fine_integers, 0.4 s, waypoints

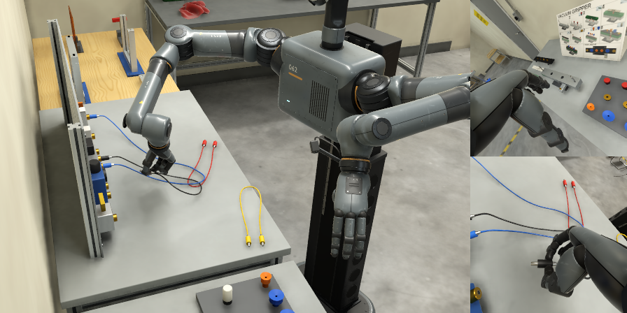R 521 -274 91, 45 -15 -88, -87 -29 -39, 2, tips 16 32 108, 25 56 109, 6 45 64, -14 43 57. L 441 435 303, 0 0 -100, -71 -71 0, 96, tips 17 13 122, 29 -106 123, 6 -107 125, -18 -107 121. Base. Camera 1175 1002 1075, -52 -66 -54, -80 61 2
52052,-27379,9116,-22983,17739,-6892,201,1629,3191,10769,2476,5596,10861,560,4488,6369,-1358,4312,5658,44083,43489,30280,28998,-12020,-51,9600,1686,1264,12196,2906,-10598,12349,560,-10690,12459,-1799,-10703,12099,0,0,0

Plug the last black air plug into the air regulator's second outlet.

56708,-30962,6273,-23706,11906,-5153,0,1815,4314,10246,2376,4600,10261,560,4495,6369,-1341,4243,5636,44087,43479,30292,29010,-12021,-52,9600,1684,1264,12196,2906,-10598,12349,560,-10690,12459,-1799,-10703,12099,-7,0,4
